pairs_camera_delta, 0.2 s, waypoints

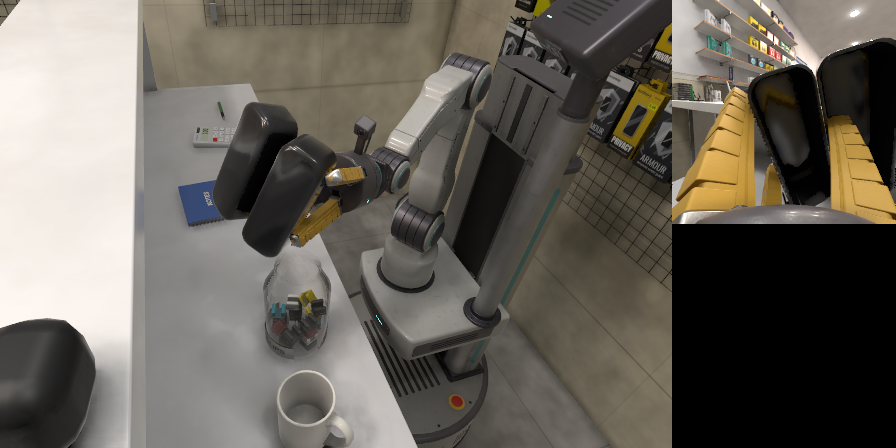R -52 -36 541, -57 23 -79, -68 -67 30, 90. Camera 643, 7 -76 -64

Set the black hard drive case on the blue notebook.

position x=-22 y=-14 z=+19 rotation rx=+15.2 ry=+4.3 rz=+6.7 grip=-10
